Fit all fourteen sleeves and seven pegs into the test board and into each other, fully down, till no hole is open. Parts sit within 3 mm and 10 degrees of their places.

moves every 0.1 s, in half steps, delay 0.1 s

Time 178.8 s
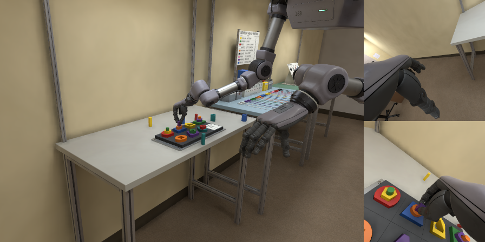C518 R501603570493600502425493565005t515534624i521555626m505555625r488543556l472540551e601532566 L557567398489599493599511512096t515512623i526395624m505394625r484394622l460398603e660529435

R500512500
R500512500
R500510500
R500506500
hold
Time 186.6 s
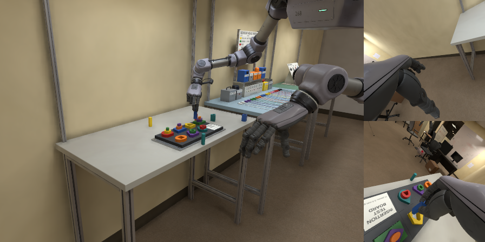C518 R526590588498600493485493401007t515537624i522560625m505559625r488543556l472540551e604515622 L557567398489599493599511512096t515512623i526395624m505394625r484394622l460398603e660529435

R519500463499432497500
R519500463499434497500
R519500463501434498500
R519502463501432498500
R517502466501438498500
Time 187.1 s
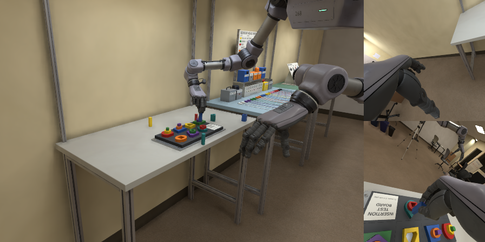C518 R531590579502600493542493410007t515537624i522560625m505559625r488543556l472540551e594521608 L557567398489599493599511512096t515512623i526395624m505394625r484394622l460398603e660529435

R514500467501444498500
R512504477503458499500
R508510484501472498500
R504512493501486498500
R502506496501494498500
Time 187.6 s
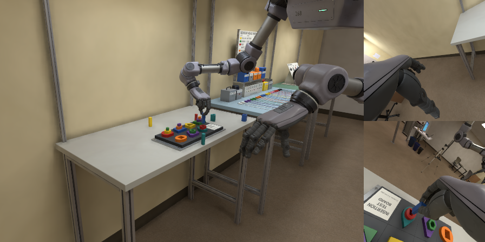C518 R534591573505600494573493432007t515537624i522560625m505559625r488543556l472540551e589525593 L557567398489599493599511512096t515512623i526395624m505394625r484394622l460398603e660529435

hold
hold
hold
R498502499502498501500
R497506501503492499500
R498510499503490499500
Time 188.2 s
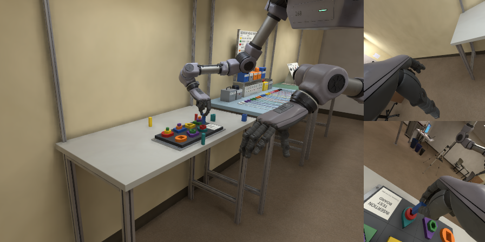C518 R534592573505600496575493434007t515537624i522560625m505559625r488543556l472540551e588525591 L557567398489599493599511512096t515512623i526395624m505394625r484394622l460398603e660529435

R500512500
R502510501
R500510500i499485494
R498510499
R500512500
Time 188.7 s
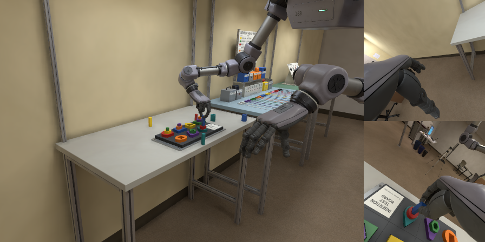C518 R534595573506600497577493437007t515537624i522559625m505559625r488543556l472540551e586525588 L557567398489599493599511512096t515512623i526395624m505394625r484394622l460398603e660529435

R502512501
R500512500
R500512500
R500510500
R500512500
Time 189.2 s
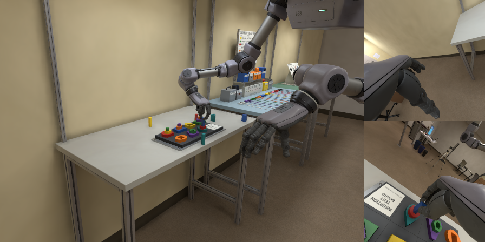C518 R534598573506600497577493437007t515537624i522559625m505559625r488543556l472540551e585525587 L557567398489599493599511512096t515512623i526395624m505394625r484394622l460398603e660529435

R498512499
R498510499
R500510500
R502512501
R502512501
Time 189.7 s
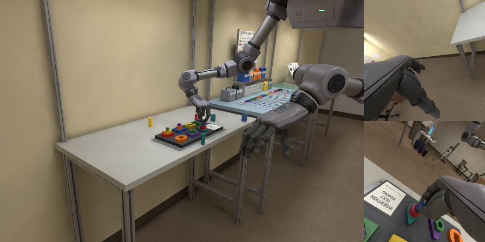C518 R534601573506600497577493437007t515537624i522559625m505559625r488543556l472540551e584525585 L557567398489599493599511512096t515512623i526395624m505394625r484394622l460398603e660529435

R500510500
R498510499
R498512499
R500512500
R500512500
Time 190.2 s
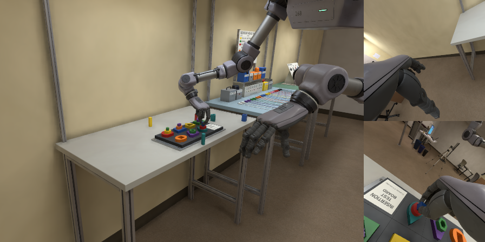C518 R534604573506600497577493437007t515537624i522559625m505559625r488543556l472540551e582524584 L557567398489599493599511512096t515512623i526395624m505394625r484394622l460398603e660529435

R500512500
R500508500
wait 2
R500500500t503520492i499489496m500490496
R500498500t501507498i500496499m500497499
Rt500499500i500501500m500501500
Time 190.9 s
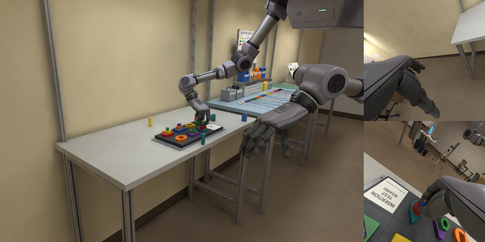C518 R534605573506600497577494437007t515537624i522559625m505559625r488543556l472540551e581524583 L557567398489599493599511512096t515512623i526395624m505394625r484394622l460398603e660529435

hold
Ri500501500
Rt500500499i500501500m500501500
Rt500498500i500503500m500503500
R500498500t500492500i501506500m500507500r500499503l500499502
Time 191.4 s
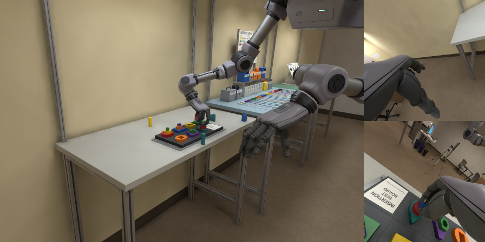C518 R534605573506600497577494437012t515534624i522562625m505561625r488543556l472540551e581524583 L557567398489599493599511512096t515512623i526395624m505394625r484394622l460398603e660529435

R503486504500504500500t500489500i501509500m500510500r500498506l501498505
R504476513500510500500t500488500i501511500m500511500r500497507l501498506
R512472538503522499500t500489500i501511500m500511500r500499506l500499505
R519476559503538499500m500506500r500500504l500500504
R529484580503552499500i500502500
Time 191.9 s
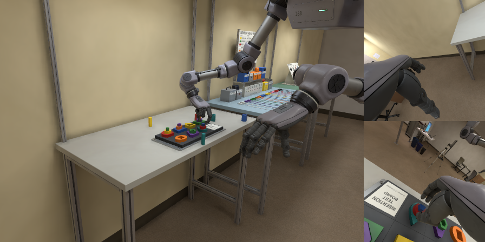C518 R535601576505600497572494431039t514520624i523575625m505575625r489540563l473538557e586525589 L557566398489599494599511512096t515512623i526395624m505394625r484394622l460398603e660529435

R535494591500560500500
R535498594500564500500r500500501
R536500597502566501500
R535500599502566501500
R535500596502564501500
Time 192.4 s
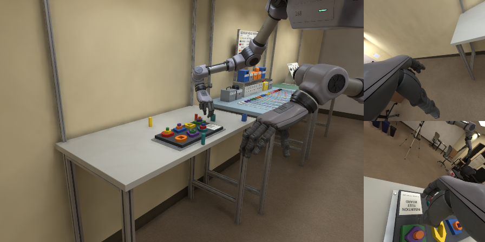C518 R543599597505600497529496404045t514517624i523577625m505577625r489540566l473538559e603517619 L557566398489599494599511512096t515512623i526395624m505394625r484394622l460398603e660529435

R535500596501564503500
R536500597503564504500
R535500599504566504500
R535502596505564503500
R531506585504556502500
